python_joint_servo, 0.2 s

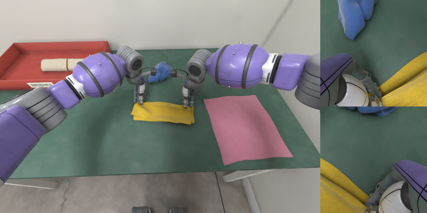R joints 96 30 -102 81 73 -66 62, 497 -113 30, -51 5 -86, 86 -9 -51, 0, tips 15 40 124, 21 51 126, 4 48 125, -13 47 121. L joints 76 22 -67 72 53 -83 39, 516 88 29, -51 5 -86, -85 8 51, 0, tips 17 -44 124, 22 -58 126, 3 -46 123, -13 -47 121. Torso joints 471. Base. Head 0 56. Camera 138 0 547, 56 0 -83, 0 -100 0
right.servo_j([1.677, 0.529, -1.780, 1.406, 1.283, -1.152, 1.075])
right.gripper.move(0.000)
right.move_thumb(0.015, 0.040, 0.124)
right.move_index(0.021, 0.051, 0.126)
right.move_middle(0.004, 0.048, 0.125)
right.move_ring(-0.013, 0.047, 0.121)
left.servo_j([1.334, 0.377, -1.162, 1.250, 0.925, -1.451, 0.680])
left.gripper.move(0.000)
left.move_thumb(0.017, -0.044, 0.124)
left.move_index(0.022, -0.058, 0.126)
left.move_middle(0.003, -0.046, 0.123)
left.move_ring(-0.013, -0.047, 0.121)
torso.move(0.471)
base.move(0.000, 0.000, 0.000)
head.move(0.000, 0.977)

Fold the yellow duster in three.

right.servo_j([1.667, 0.519, -1.772, 1.364, 1.308, -1.148, 1.036])
right.move_thumb(0.020, 0.079, 0.102)
right.move_index(0.018, 0.025, 0.112)
right.move_middle(0.005, 0.037, 0.119)
left.servo_j([1.339, 0.350, -1.164, 1.196, 0.931, -1.442, 0.653])
left.move_thumb(0.021, -0.080, 0.102)
left.move_index(0.019, -0.033, 0.115)
left.move_middle(0.005, -0.039, 0.119)
